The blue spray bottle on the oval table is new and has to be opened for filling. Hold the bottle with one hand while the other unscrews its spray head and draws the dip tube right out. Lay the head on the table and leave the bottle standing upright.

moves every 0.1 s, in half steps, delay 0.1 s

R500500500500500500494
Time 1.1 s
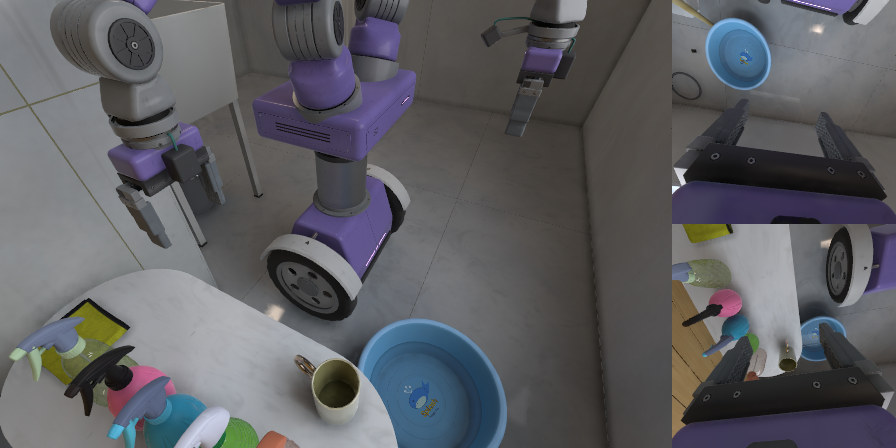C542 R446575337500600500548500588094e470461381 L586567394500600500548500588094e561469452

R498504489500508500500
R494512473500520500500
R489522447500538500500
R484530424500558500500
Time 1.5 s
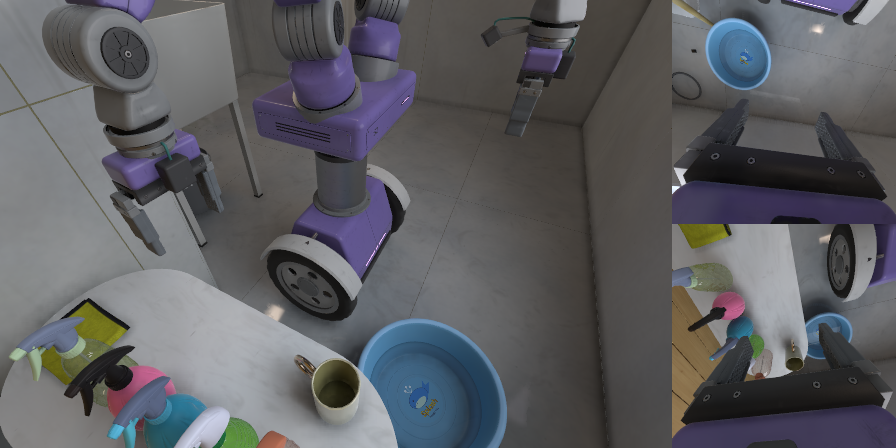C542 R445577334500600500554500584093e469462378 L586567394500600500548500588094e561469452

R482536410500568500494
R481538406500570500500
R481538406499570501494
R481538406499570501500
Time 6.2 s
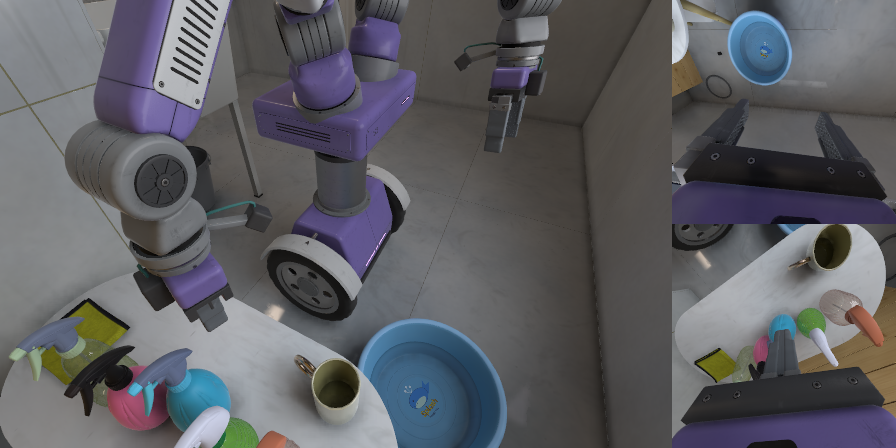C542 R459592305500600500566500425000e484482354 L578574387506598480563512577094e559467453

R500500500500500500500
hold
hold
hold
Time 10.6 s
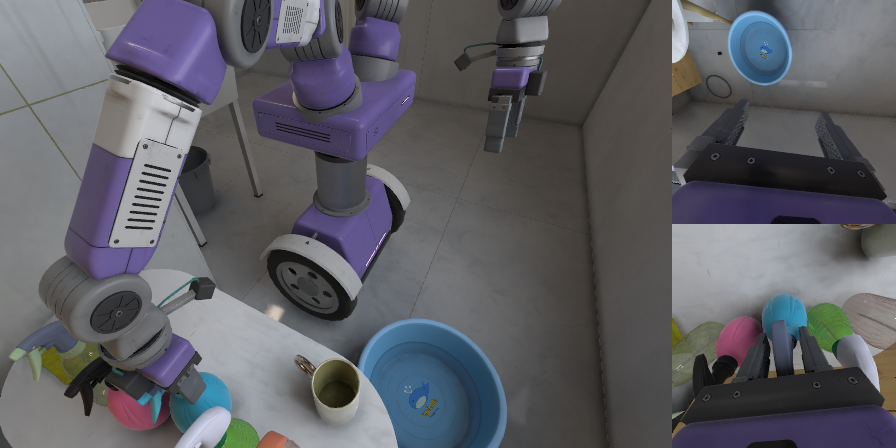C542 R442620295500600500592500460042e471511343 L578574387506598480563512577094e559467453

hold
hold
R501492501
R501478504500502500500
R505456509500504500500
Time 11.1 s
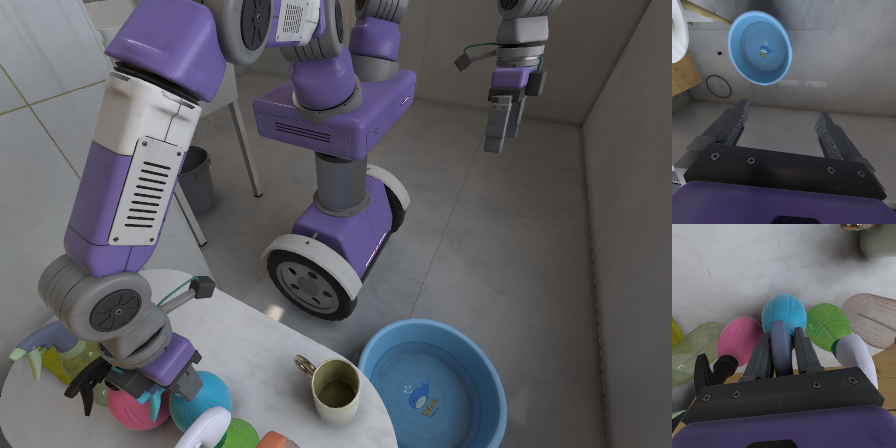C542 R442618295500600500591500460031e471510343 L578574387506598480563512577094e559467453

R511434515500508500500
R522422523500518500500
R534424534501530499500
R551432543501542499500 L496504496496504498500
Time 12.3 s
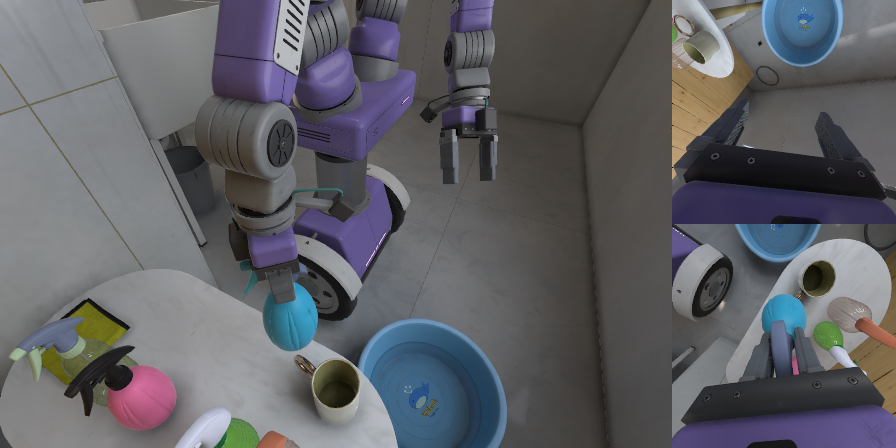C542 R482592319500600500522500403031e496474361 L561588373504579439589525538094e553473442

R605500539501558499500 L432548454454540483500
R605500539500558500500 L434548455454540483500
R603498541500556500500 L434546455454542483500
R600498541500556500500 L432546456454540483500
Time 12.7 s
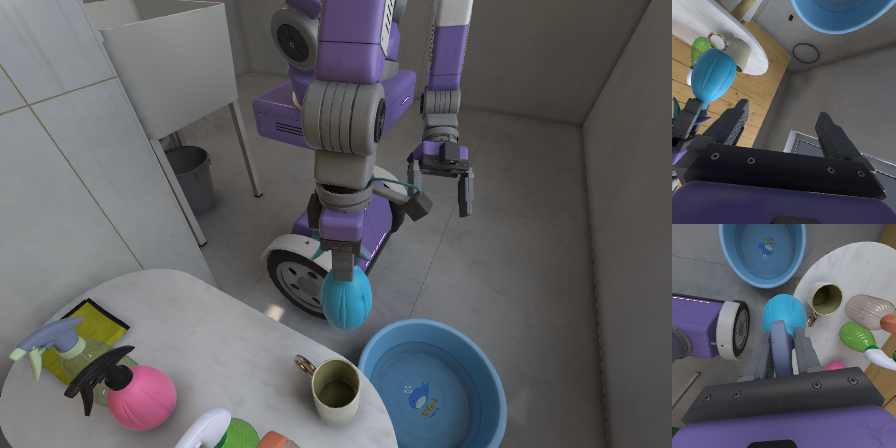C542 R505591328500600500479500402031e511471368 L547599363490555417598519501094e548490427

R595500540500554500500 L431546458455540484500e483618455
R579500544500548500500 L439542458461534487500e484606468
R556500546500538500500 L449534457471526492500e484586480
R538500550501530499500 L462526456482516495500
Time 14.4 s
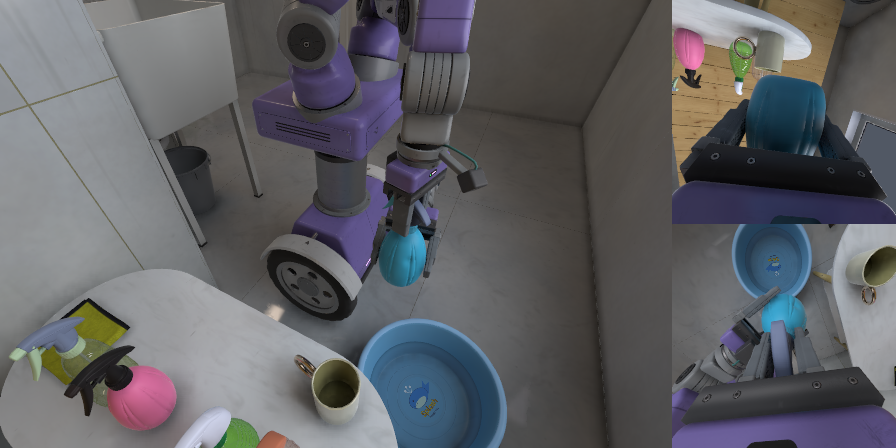C542 R529591349500600500429500429031e531468387 L527612343466526409594500465088e541525416

L500500500501500501494
hold
R500500500500486500500 L500500500500500500494
R500500500499460499500
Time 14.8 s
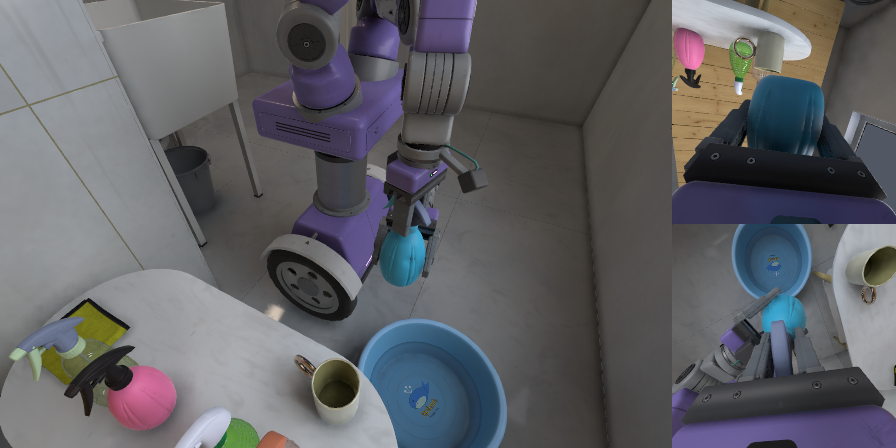C542 R529591348500600500429500429031e531468387 L527612343466526409594500465084e541525416

R500500500500426500500
R500498500500400500500 L499500501501504501504
R501498501500388500500 L499498501
R500498500500386497500 L499500501500504500500
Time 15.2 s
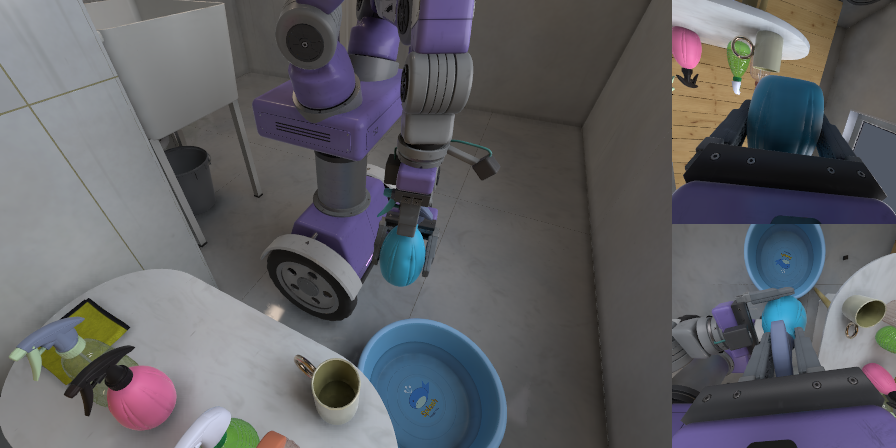C542 R529591348499600500480500402031e526467385 L527612343468526409594500467083e541525416

R501500499500390497500 L499500499
R501500499500392497500
R501498501500392497500
R501498501500390497500
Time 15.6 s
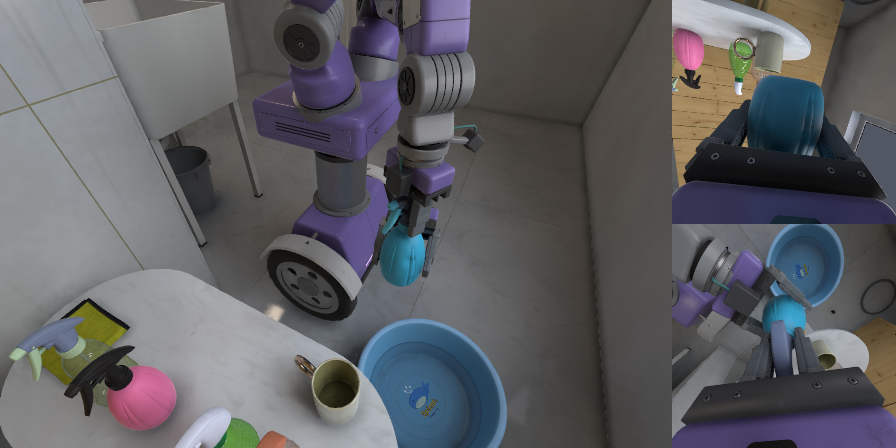C542 R529591348500600500560500420031e519465380 L527612343467526409594499466083e541525416

R501498501501390499500
R501500501501392499500
R501500501501392499500
R500498503501390499500
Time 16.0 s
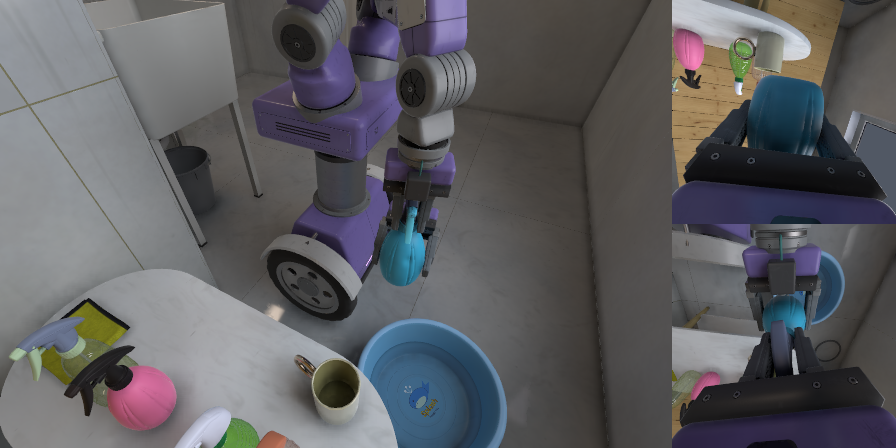C542 R529591348499600499600500490031e513465377 L527612343467526409594500466083e541525416

R500498503501390499500
R500500503501392499500
R500500503501392499500
R500500503501390499500
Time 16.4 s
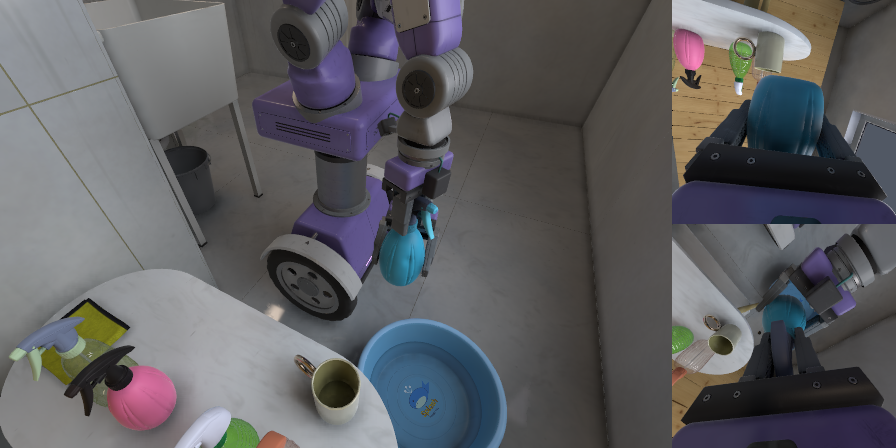C542 R529591348500600499574501567031e507465374 L527612343467526409594499465083e541525416

R500498503501390499500
R500498500501390499500
R500500500501390499500
R499500501500392500500
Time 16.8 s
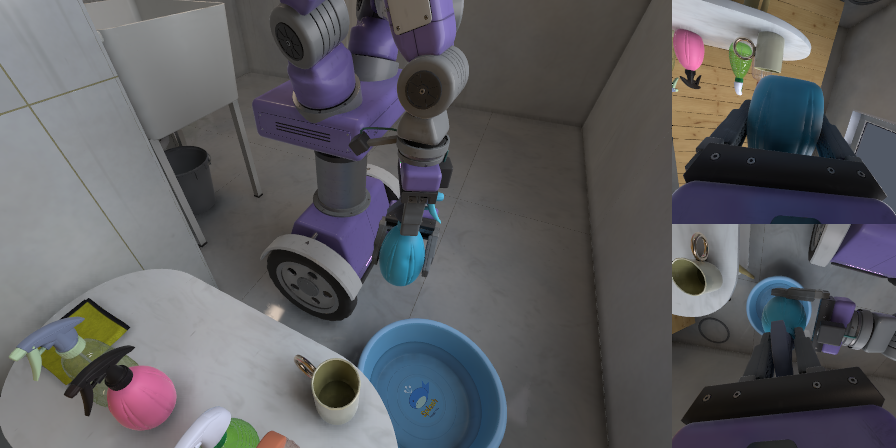C542 R529590348500600499499501600031e502466371 L527612343467526409594499465083e541525416

R500500503500392500500
R500500503500390500500
R500500500500390500500
R500500500500390500500
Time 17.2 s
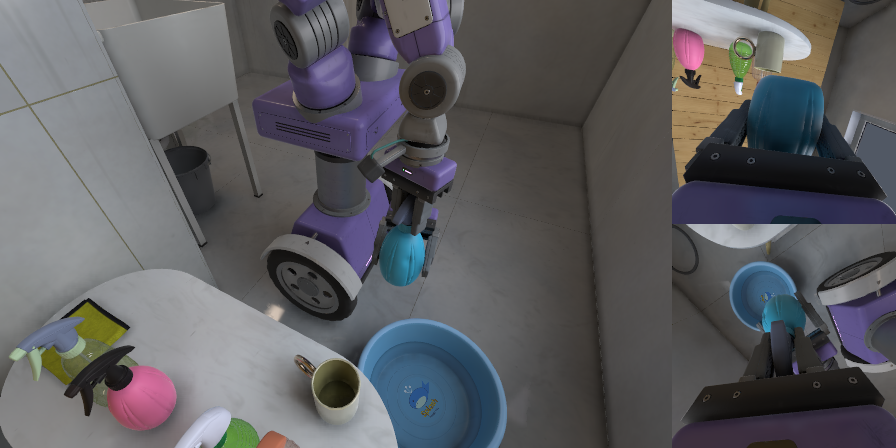C542 R529590349500600499426501567031e497467369 L527612343467526409594500466083e541525416

R500498500500390500500
R500500500500390500500
R500500500500390500500
R500500500500390500500
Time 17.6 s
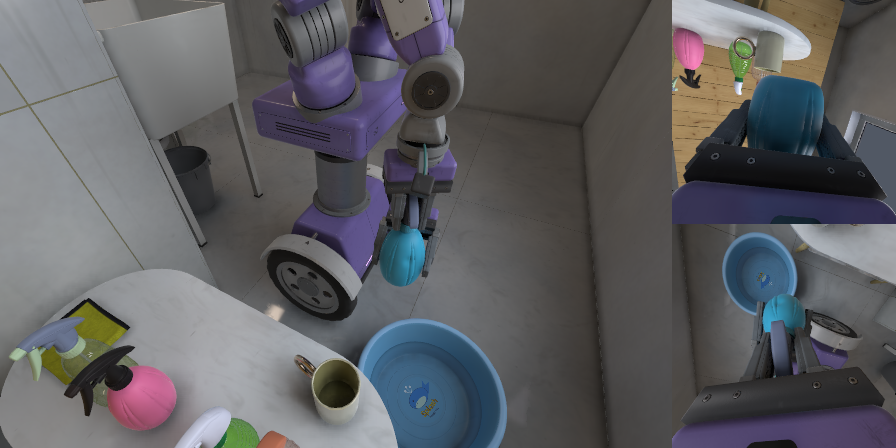C542 R529590349500600500400500501031e494468367 L527612343467526409594500466083e541525416

R500500500500396500500
R500500500500404500500
R500500500499430499500
R500500500499468499500
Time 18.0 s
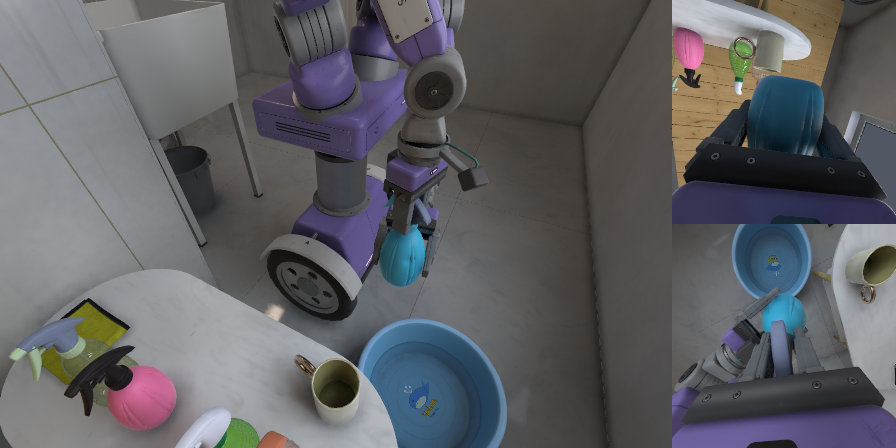C542 R529590349500600500429500430031e491469365 L527612343467526409594500466083e541525416

hold
hold
R501500499500500500521
hold
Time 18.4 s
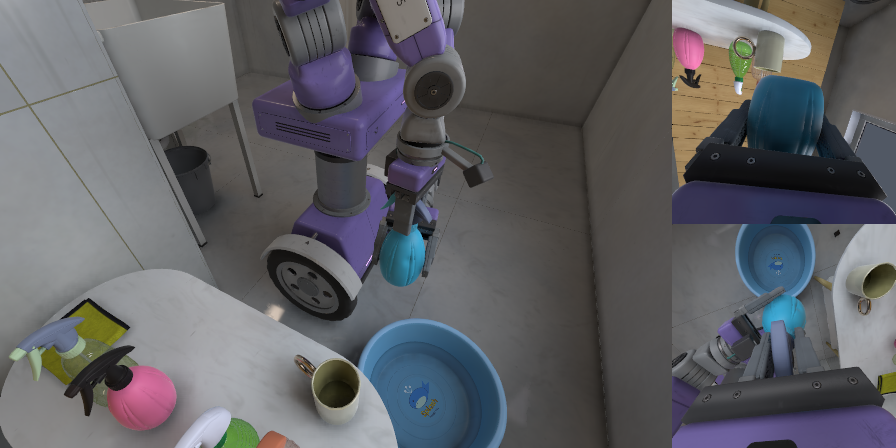C542 R529590349500600500440500420031e490470365 L527612343467526409594500466083e541525416

hold
hold
hold
hold
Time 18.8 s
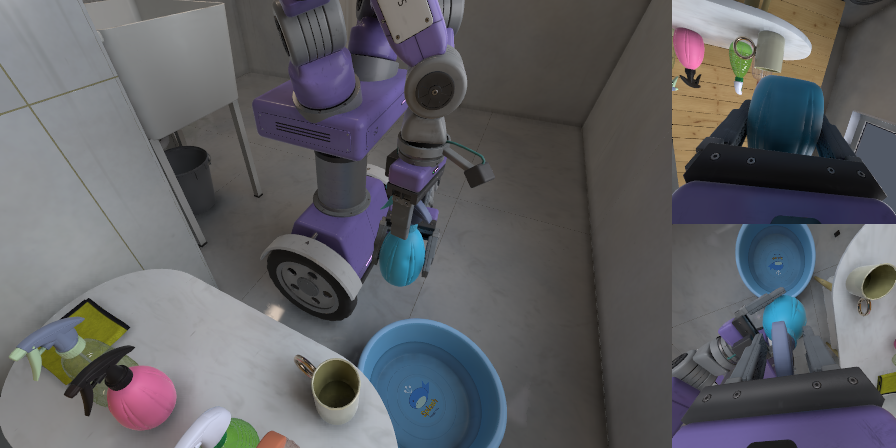C542 R529590348500600500440500420052e490470364 L527612343467526409594500465083e541525416

R500492500
R500454500500508500500
R499416501500520500500
R500406503500542500500
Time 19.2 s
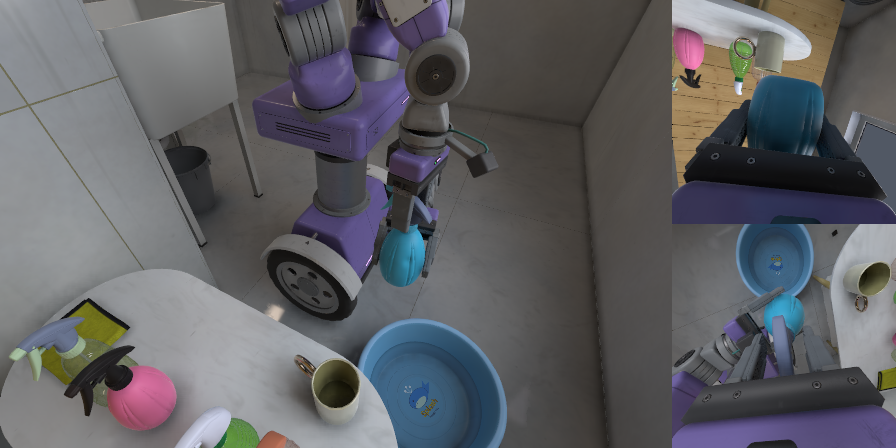C542 R529583348500600500436500423052e489467367 L527612343467526409594500465083e541525416

R501420501500564500500
R501450499501586499500
R501478499501602499500
R500496500501610501500
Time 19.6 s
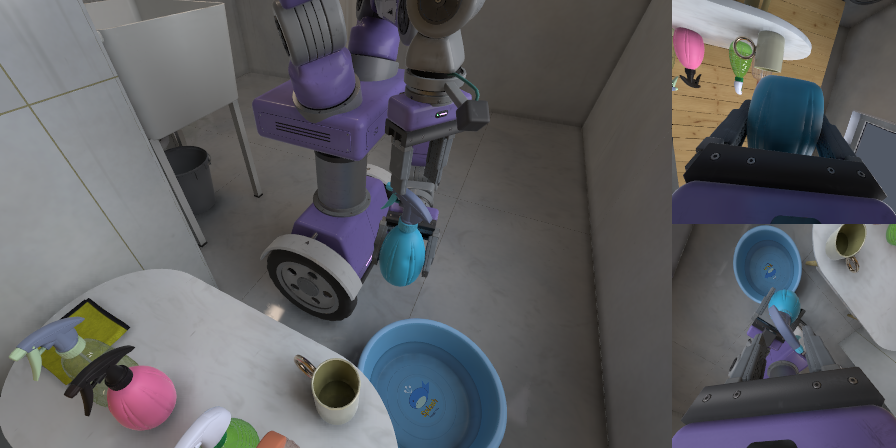C542 R529569349501600500406500467052e484459379 L527612343467526409594500465083e541525416

R500500500501614501500
R500500500500614500500
R500500500500614500500
R500500500500614500500
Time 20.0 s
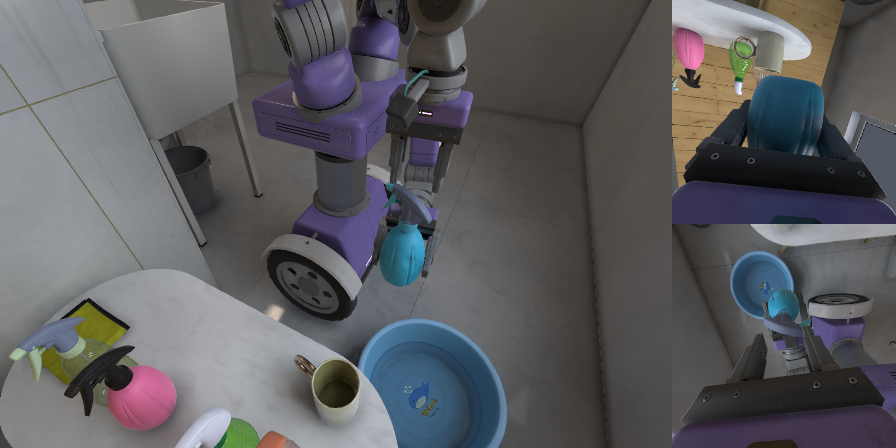C542 R529569348500600500408500540052e485459380 L527612343467526409594500465083e541525416

R499500499500614500500
R500500500500614500500
R501500501500614500500
R500500500500614500500
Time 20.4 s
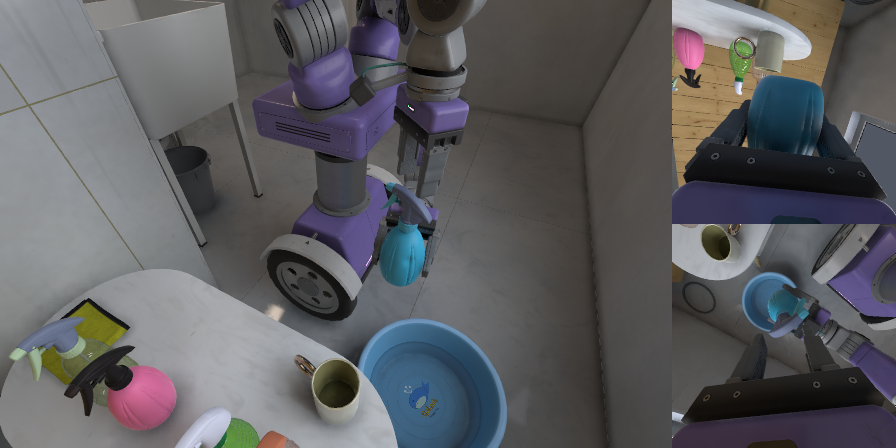C542 R529569348500600500481500598052e485458380 L527612343467526409594500465083e541525416

R499500499500614500500
R500500500500614500500
R500500500500614500500
R500500500500614500500
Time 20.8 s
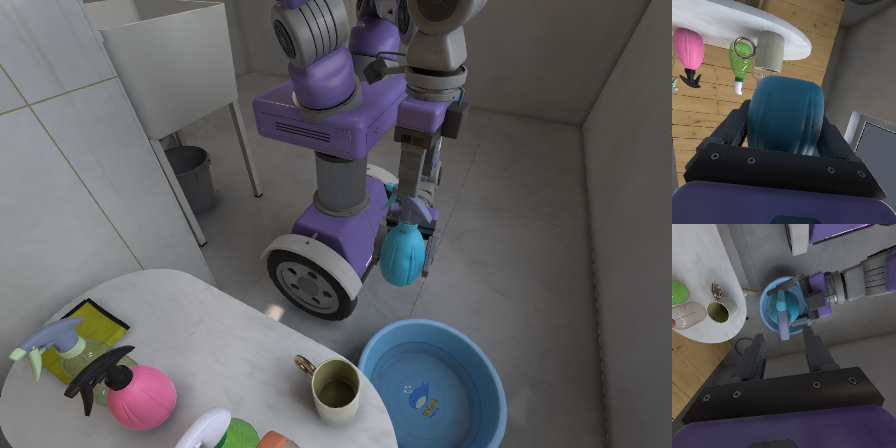C542 R529569348500600500563500578052e486458381 L527612343467526409594500465083e541525416

R500500500500614500500
R500500500500614500500
R500500500500614500500
R500500500500614500500
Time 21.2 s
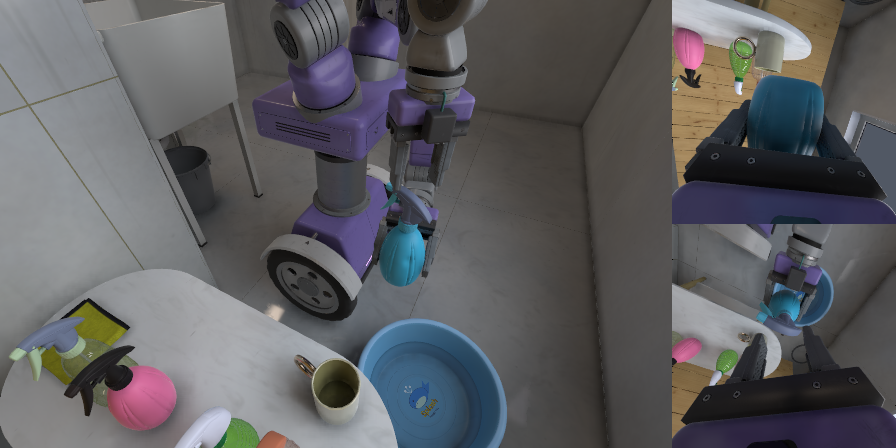C542 R529569348500600500600500503052e486458381 L527612343467526409594500465083e541525416

R500500500500614500500
R500500500500614500500
R500500500500614500500
R500500500499614499500
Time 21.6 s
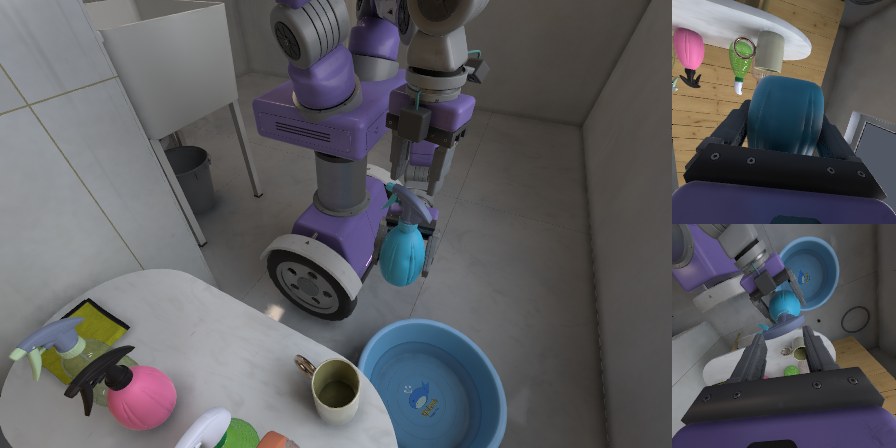C542 R529569348500600500567500426052e487458381 L527612343467526409594500465083e541525416

R501500501499614499500
R500504500500612500500
R500510500500606500500
R500516500500576500500e505508490
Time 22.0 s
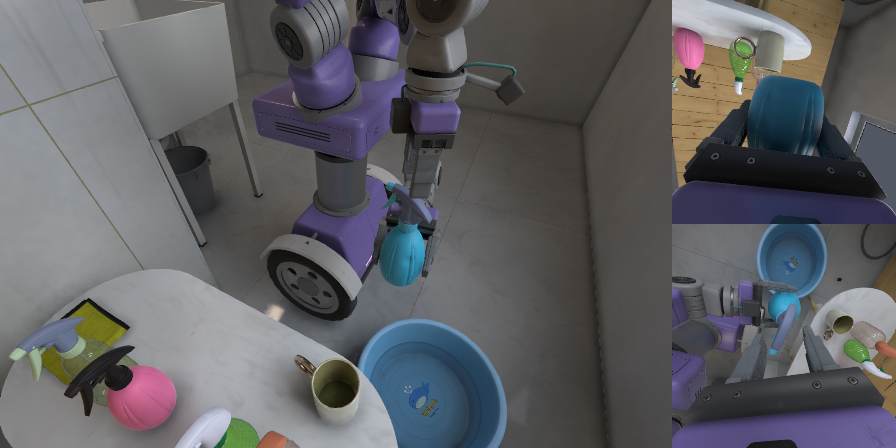C542 R529569348500600500489500401052e488457382 L527612343467526409594500465083e541525416

R500524500500542500500
R499528501500528500500
R501528501500524500500e531504496
R501528501500524500500e547500503
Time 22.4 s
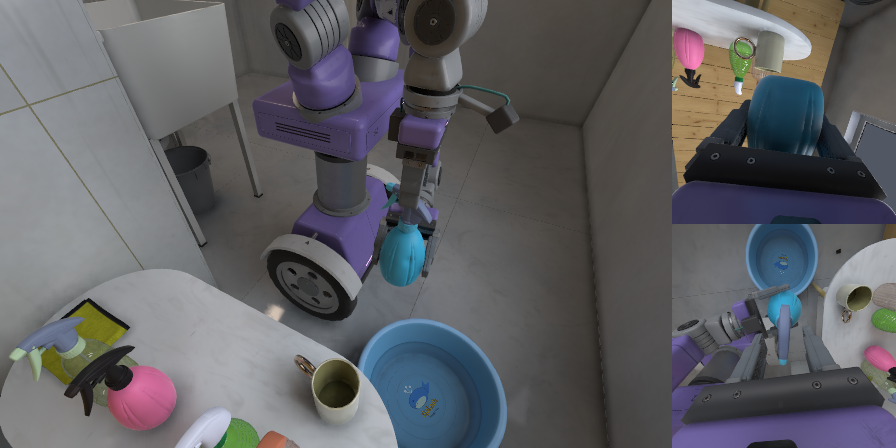C542 R529575349500600500456500410052e490459379 L527612343467526409594500466083e541525416

R501532499500524500500e552504501
R499550499500522500500e561514490
R499562499500516500500e564524481
R500552500500508500500e552524482
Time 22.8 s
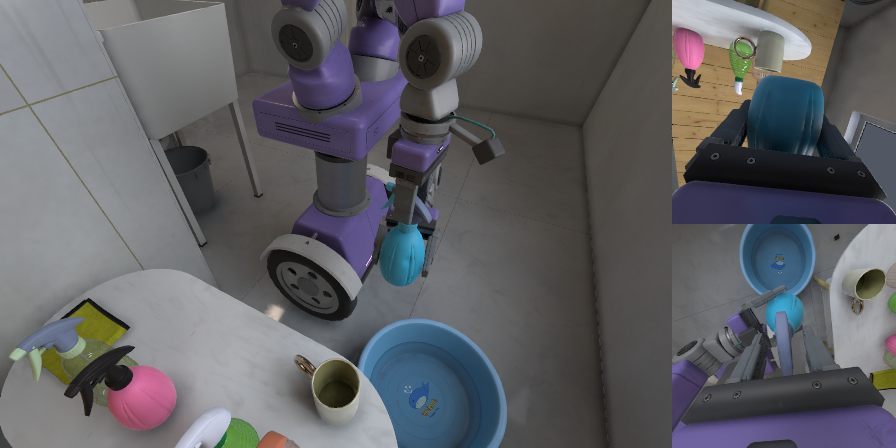C542 R529584349500600500442500419052e502461378 L527612343467526409594500466083e541525416

R500534500e532516490
hold
R500504500
hold
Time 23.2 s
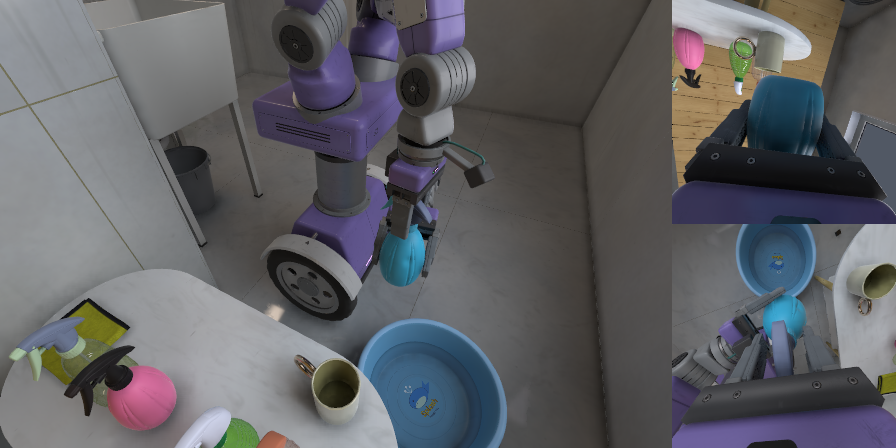C542 R529590348500600500440500420052e509465376 L527612343467526409594500465083e541525416

hold
R500500500500500500460
R500500500500500500460
R500500500500500500460
hold
R500500500500500500460
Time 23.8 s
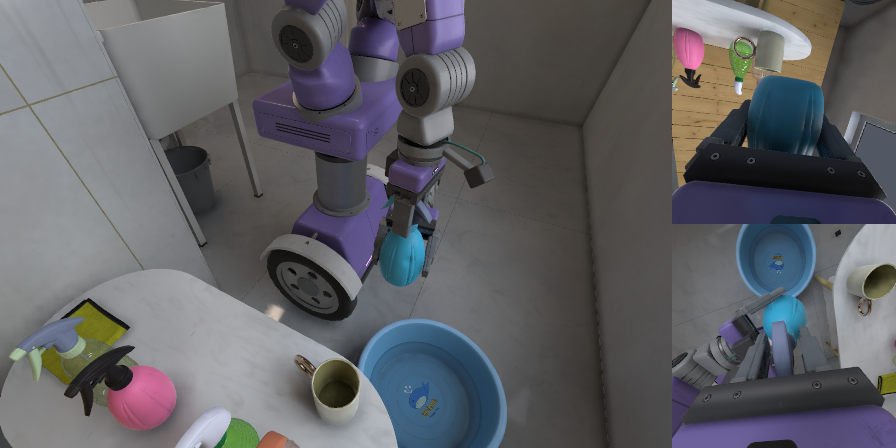C542 R529590348500600500440500420035e509465376 L527612343467526409594500465083e541525416

R500500500500500500490
R500498500500492500490
R500498500500468500490e501498501
R500500500500440500500
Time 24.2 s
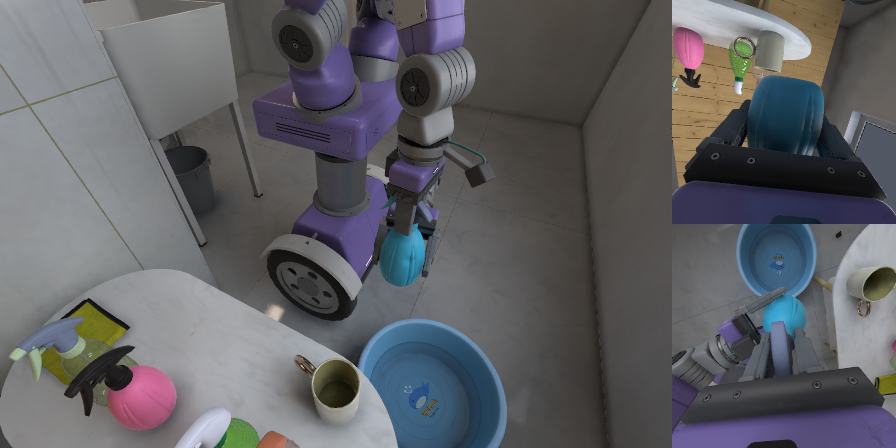C542 R529590348500600500444500417031e509465376 L527612343467526409594500466083e541525416

R500500500500412500500
R500500500500396500500
R500498500499392499500
R500498500499390499500
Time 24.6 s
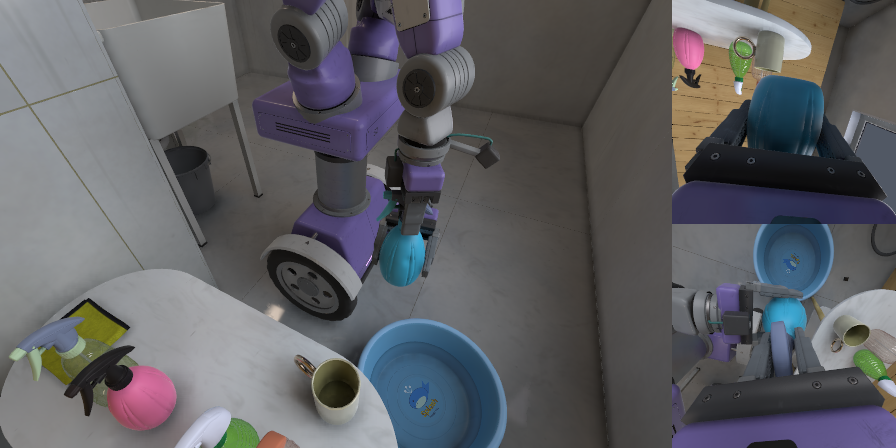C542 R529590348499600500499500400031e507465374 L527612343467526409594500466083e541525416

R500498500501390499500
R500500500501390499500
R501500501500390497500
R501498501500390497500
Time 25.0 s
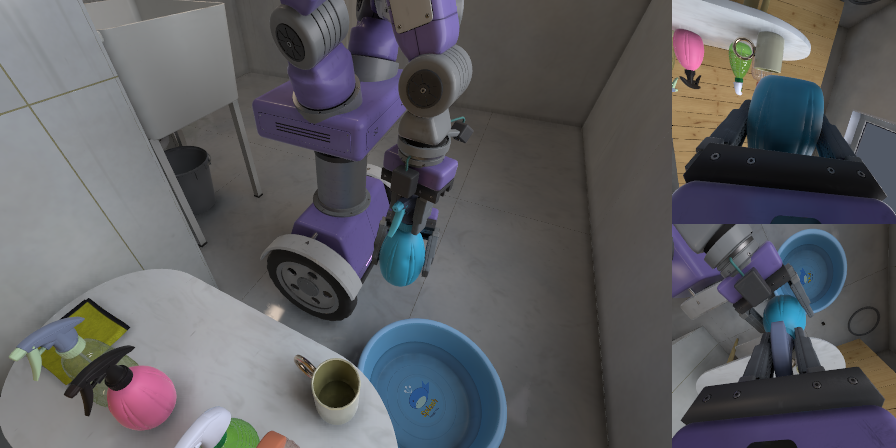C542 R529590348499600500580501440031e503466372 L527612343467526409594499466083e541525416

R501498501501390499500
R501500501501392499500e474506486
R501500501501392499500
R501498501501390499500
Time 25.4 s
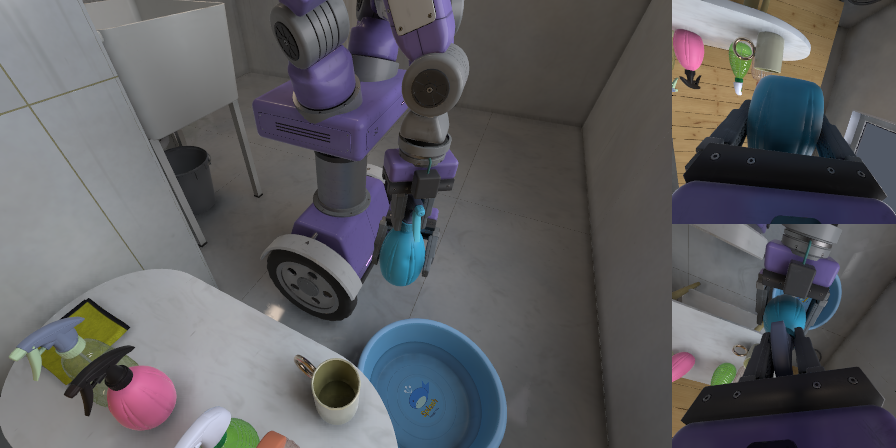C542 R529590348499600499598501518031e498466369 L527612343467526409594499466083e541525416

R501498501503390497500
R501500501503390497500
R501500501501390499500
R500498503503390500500
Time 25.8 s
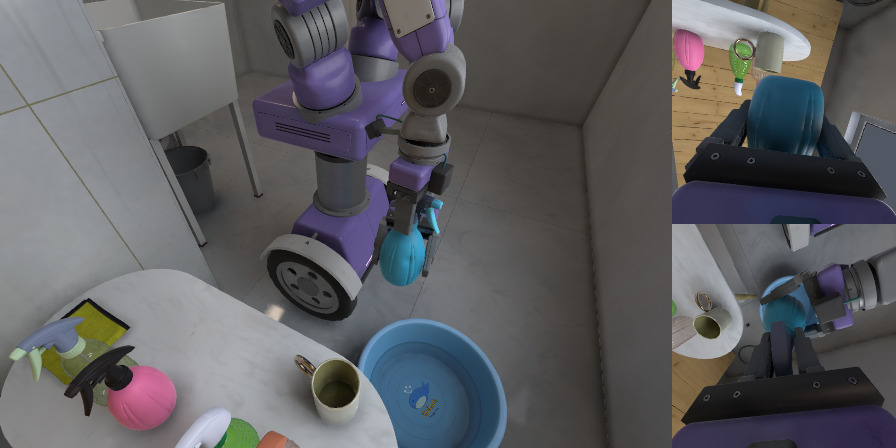C542 R529590348500600499552501585031e495468367 L527612343467527409594500466083e541524416

R500498503503390500500
R500500503503390500500
R500500503503390500500
R499500501503390500500
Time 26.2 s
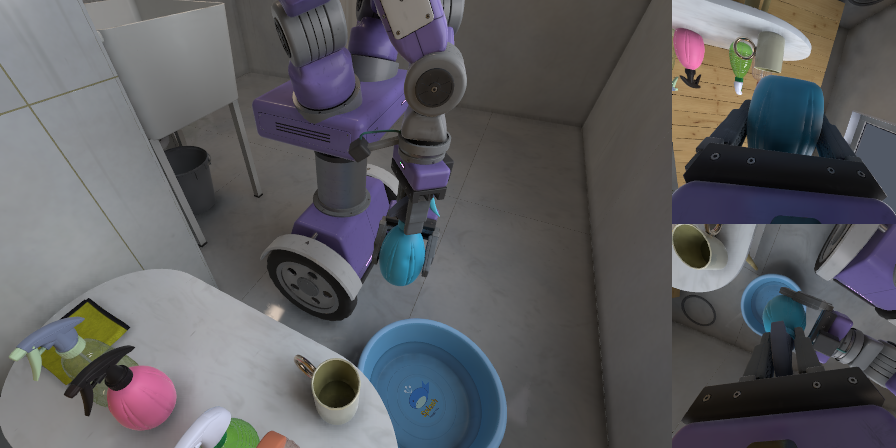C542 R529590348500600499482501598031e492469366 L527612343467526409594500466083e541525416

R499500501503390500500e479510489
R499500501501390501500
R499498501501390501500
R500498500501390501500
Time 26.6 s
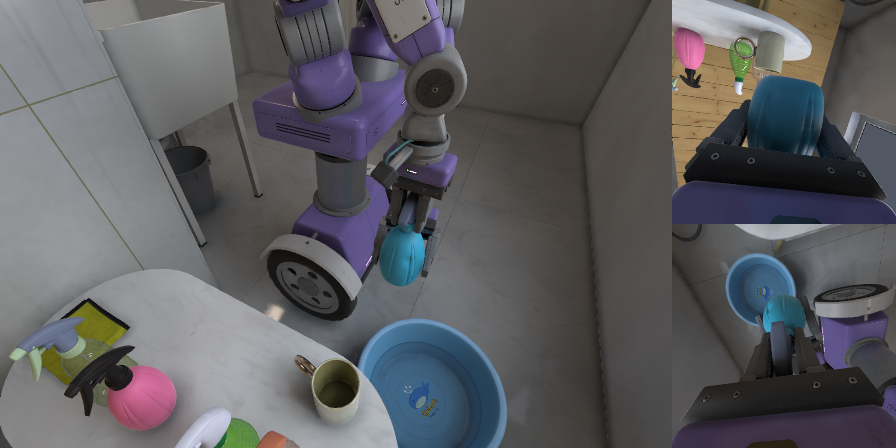C542 R529590348500600500410501544031e488470364 L527612343467526409594500465083e541525416

R500500500501390501500
R500500500500390500500
R499498501500388500500
R499498501499392501500e478514488
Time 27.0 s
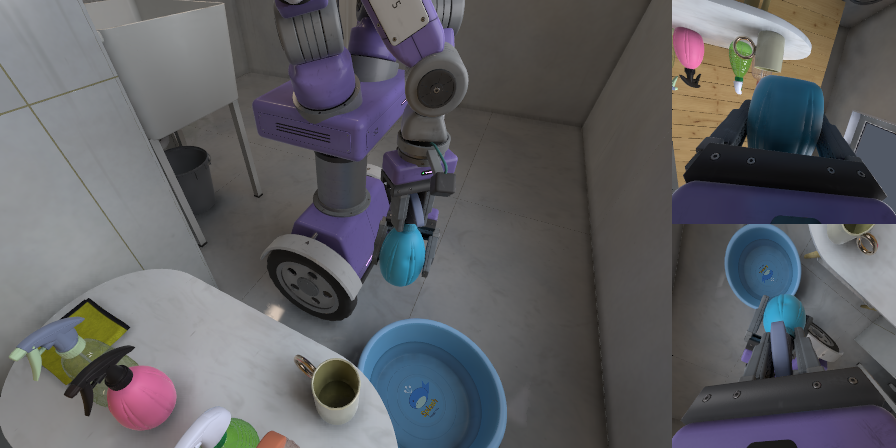C542 R529590348500600500404501473031e485472363 L527612343467526409594500466083e541525416

R500500500499400501500
R500498500500420500500
R500490500500456500500
R500486500
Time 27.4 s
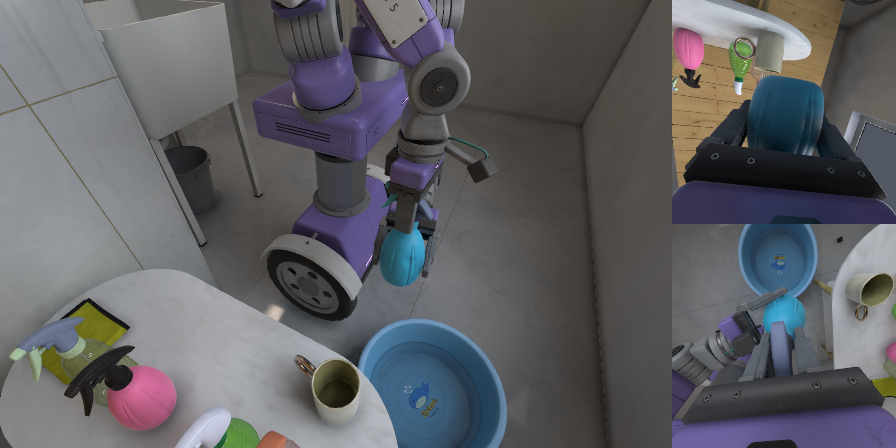C542 R529589348500600500446500416031e481474361 L527612343467526409594500466083e541525416

hold
R501496499500500500500
R500500500
hold
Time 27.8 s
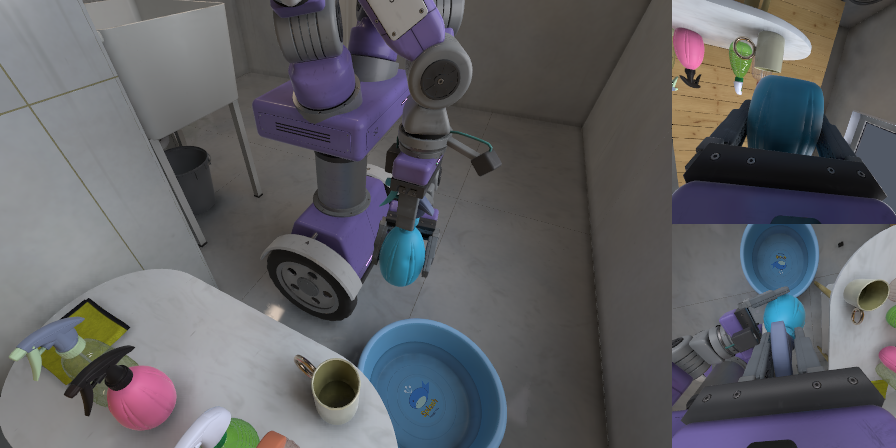C542 R529587348500600500452500412031e481473362 L527612343467526409594500465083e541525416

R500496500500504500500
R500480500500518500500
R500460500500536500500
R499434499500560500500
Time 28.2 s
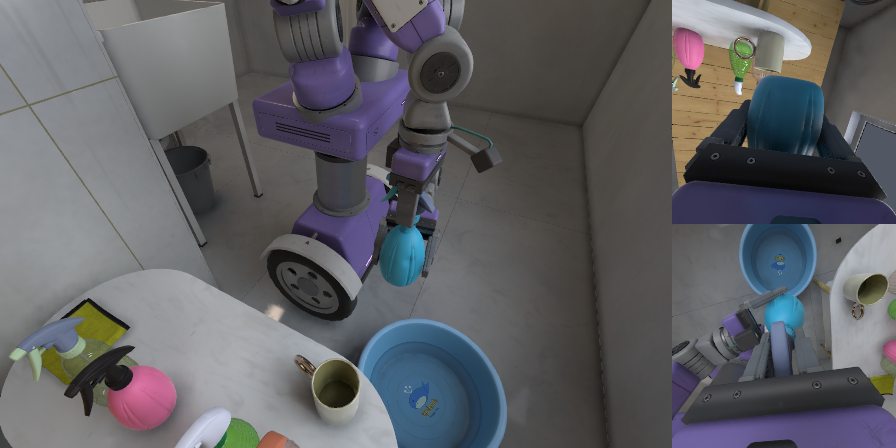C542 R529586348500600500446500416031e481472363 L527612343467526409594500465083e541525416

R499412496500580500500
R500402497500590500500
R499400499501594501500
R497404497501592501500
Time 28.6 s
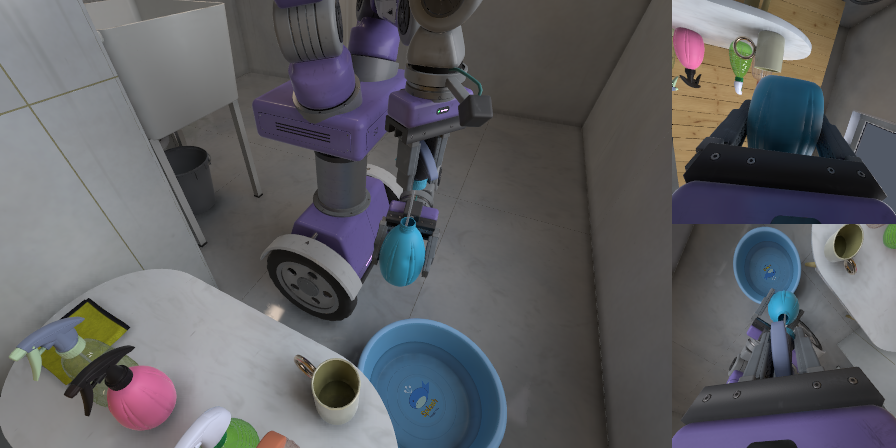C542 R529565348500600499406500465031e480460378 L527612343467526409594500465083e541525416

R488416490500584500500
R464450479496568501500
R436486464490552504500
R413522450486536508500
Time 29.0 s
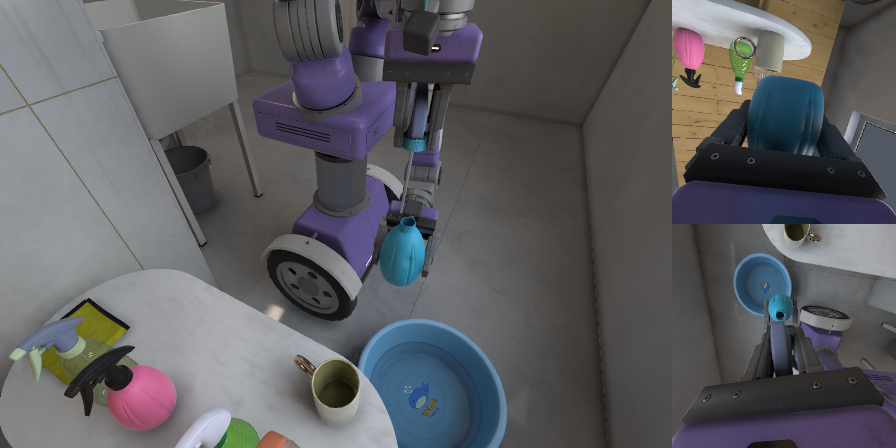C542 R524551344499600497403499523031e481453392 L527612343467526409594500465083e541525416

R397542442484524509500
R392550439484518509500
R390550441483518511500
R392552442481518512500
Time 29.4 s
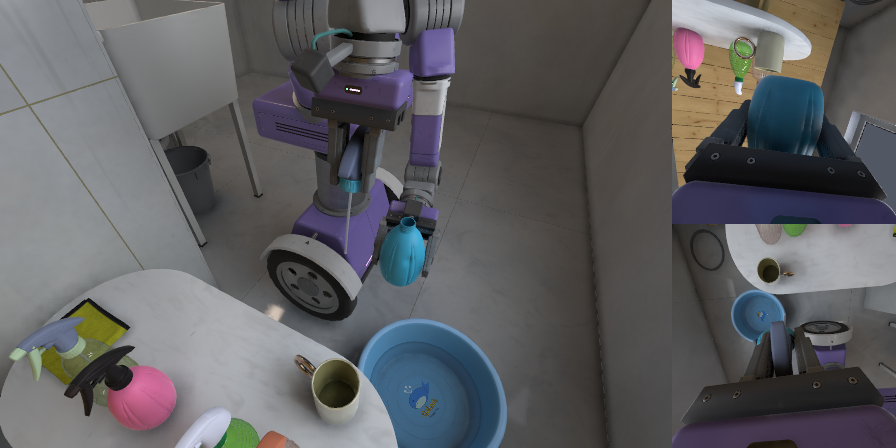C542 R502559332491599487409497541031e479454391 L527612343467526409594500465083e541525416

R394554448480520513500
R405560465478524515500
R416564483478526515500
R427564497475526515500e476530457
